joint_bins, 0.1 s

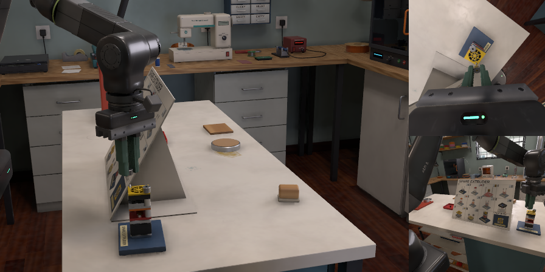R joints 36 47 64 0 69 -165, 503 -408 152, 0 0 -100, -78 -63 0, 15. Torso joints 444. Base. Camera 504 -1413 519, 14 95 -29, 99 -15 -2

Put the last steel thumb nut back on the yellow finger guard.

128 130 129 129 125 125 0 128 128 128 128
